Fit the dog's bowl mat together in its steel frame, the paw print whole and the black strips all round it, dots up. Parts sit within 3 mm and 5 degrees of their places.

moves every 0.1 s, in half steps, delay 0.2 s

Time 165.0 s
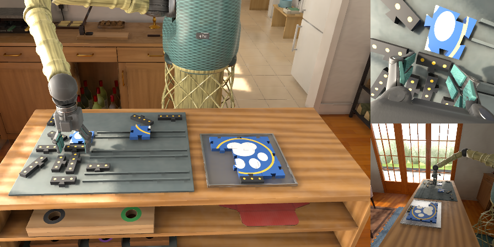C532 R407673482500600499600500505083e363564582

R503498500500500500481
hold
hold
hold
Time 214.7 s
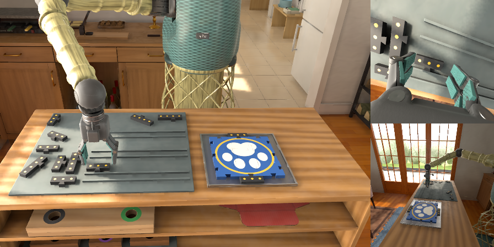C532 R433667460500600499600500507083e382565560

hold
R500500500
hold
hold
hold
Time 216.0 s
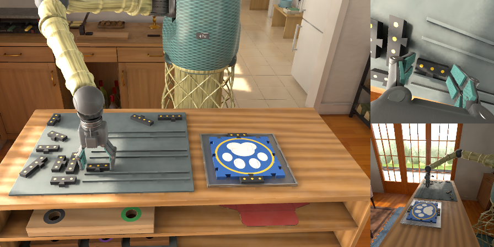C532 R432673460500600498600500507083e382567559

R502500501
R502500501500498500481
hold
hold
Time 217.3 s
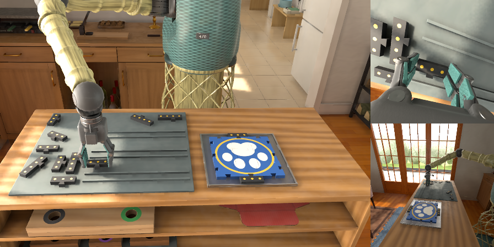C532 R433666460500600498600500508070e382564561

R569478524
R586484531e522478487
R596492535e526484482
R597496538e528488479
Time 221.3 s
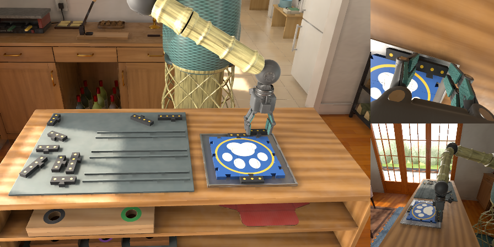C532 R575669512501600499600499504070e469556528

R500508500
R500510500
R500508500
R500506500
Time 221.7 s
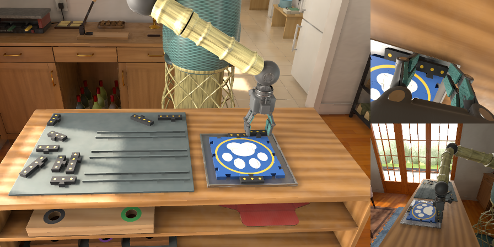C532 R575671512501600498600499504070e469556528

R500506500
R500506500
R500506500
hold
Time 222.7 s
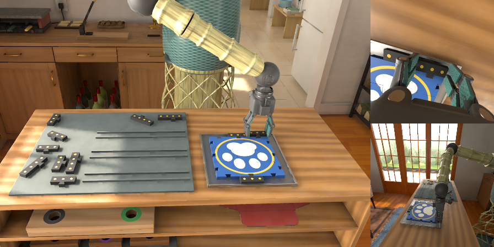C532 R574671511501600498600499504070e470556528

hold
hold
hold
hold
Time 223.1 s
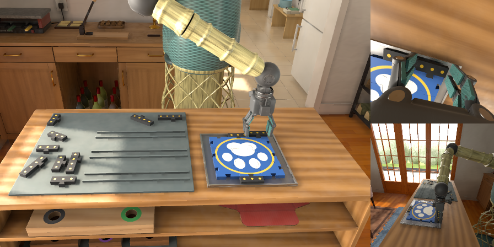C532 R575671511501600498600499504082e470556528

R499498502
R499490502e492496501
R500482500e492494501
R500484497e494496500
R501490496
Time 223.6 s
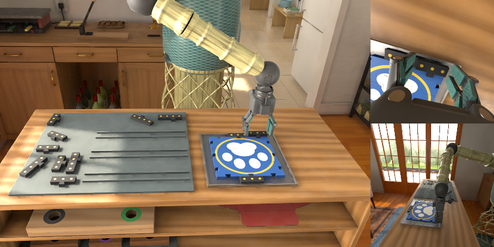C532 R574669511501600498600499504082e469556528

hold
R501498498
R501500498501500498460
R500500500501500498460
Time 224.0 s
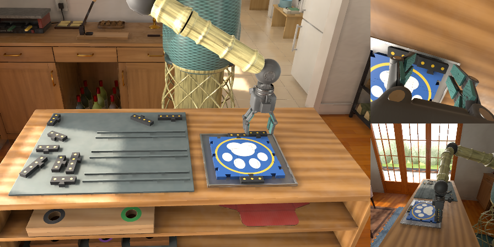C532 R574668511501600498600499504082e468555528

R500500500500500500460
R502500501499500502460
R502500501500500500474
hold
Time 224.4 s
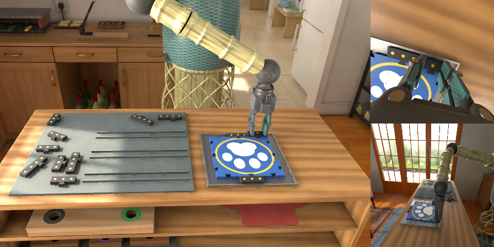C532 R574668511501600498600499504026e468556528

hold
R498502499
R501506498
R501512498
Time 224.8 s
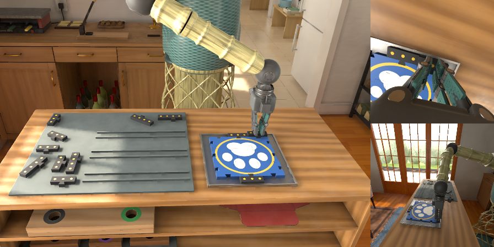C532 R574668511501600499600499504013e468556528

R500514500
R500516500
R500518500
R500512500
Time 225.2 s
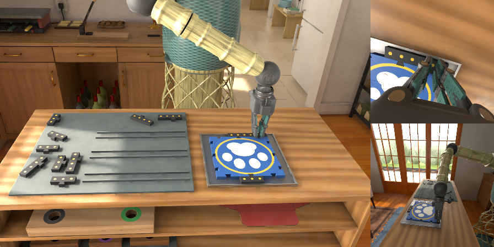C532 R575671510501600499600499504013e469557528

R500512500
hold
hold
R500506500
R500498500500502500540e496506499
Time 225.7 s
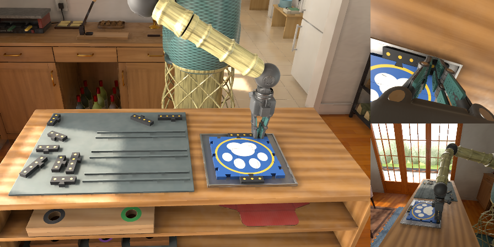C532 R575672510501600498600499504013e470557528

R500490500500502500540
R499480502500500500540
R496468502500500500540
R493460502500502500540
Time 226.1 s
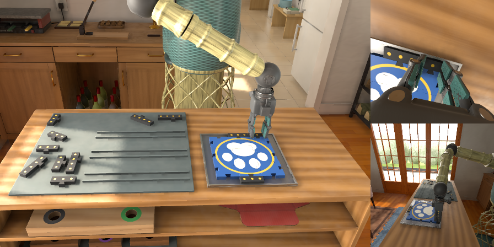C532 R574670510501600499600499504057e469557528

R475462505500506500539e469472508
R454470511501510498500e451478508
R427478514501512498500e429472513
R411486519502512501500e419476515
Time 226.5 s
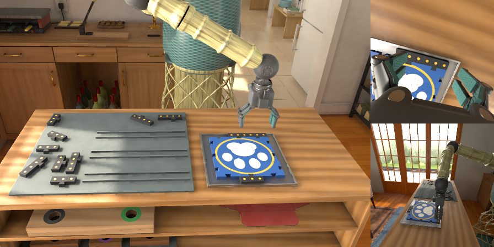C532 R569662512501600499600499499109e462551530

R402494522502512501500e414478518
R397498523502514501500e410478523
R396500524502514501500e410482526
R396500524502514501500e409484530
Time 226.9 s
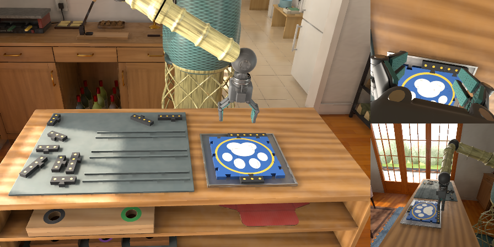C532 R548660516501600499599499490109e443545534

R397500523500512500500e411486534
R397500523502512501500e409488539
R398500524500514503500e413490541
R398502524500514503500e413492544
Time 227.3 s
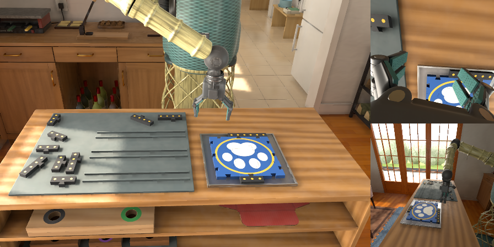C532 R525660521502600499598498480109e422542541

R400500522502512501500e410494550
R398500521502512501500e409498554
R397500523502514501500e410500560
R400498522500514500500e413500565
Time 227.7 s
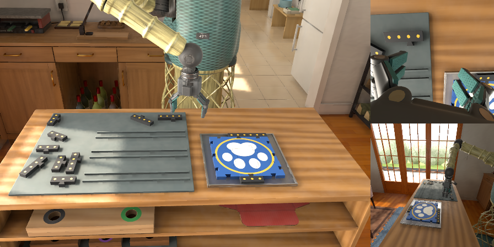C532 R502661526501600499595499470109e402541553

R405500522502512501500e419504565
R409500520500512503500e424508564
R419504518500512503500e433512561
R426510516502514501500e442514556
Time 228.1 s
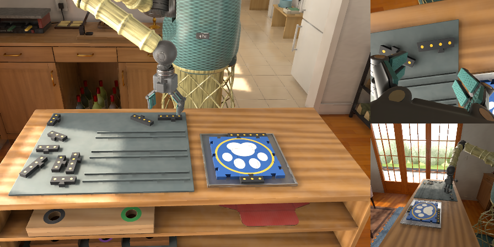C532 R481661531501600499592498461109e383542568

R436518514502514501500e454516545
R448526511499512502500e464518533
R461530509499510502500e472520524
R471528507500508503500e480518514
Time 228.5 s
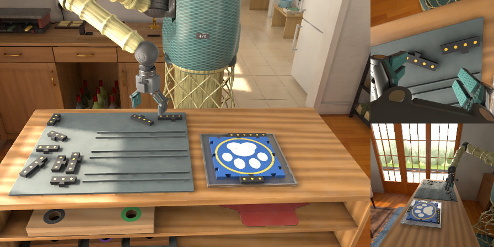C532 R466664534501600499588498452109e371546578

R479524503502506501500e489514507
R487516502
R493508502
R499504502
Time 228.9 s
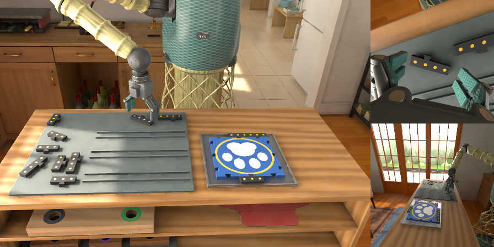C532 R461670535501600499585499448109e368549580

hold
hold
hold
hold
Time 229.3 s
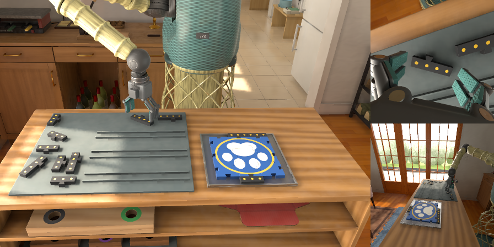C532 R461670535501600499585499448109e368550580

R500502500
R500504500
R500508500500502500500
R500512500
R502514501
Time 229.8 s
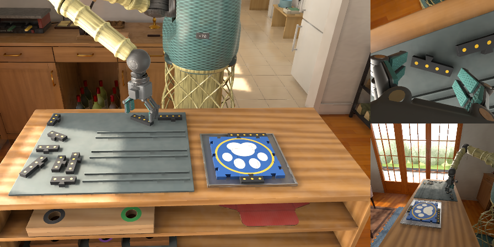C532 R460671535501600499585499447109e369550580

R503514500
R502512501
R502510501
hold
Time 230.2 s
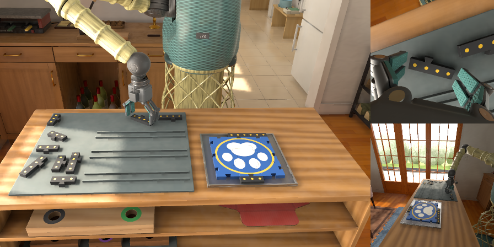C532 R460675535501600499585499447109e369551579

R500502500
R500500500499500502480
hold
hold
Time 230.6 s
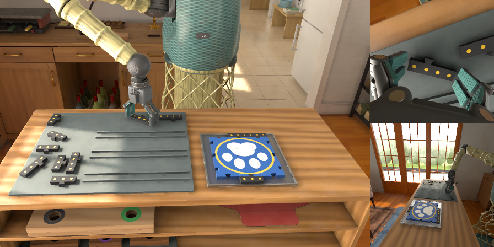C532 R460675535500600499585499447108e370551578

hold
hold
hold
R500490500
R500476500501500498490e494494513
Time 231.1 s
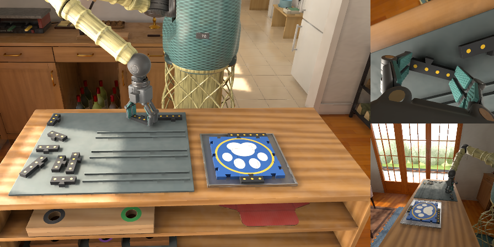C532 R460675535500600499585499447095e370551578

R502460501e492488519
R503450500e493482520
R504452498e496480517
R508460494502498501500e503482505
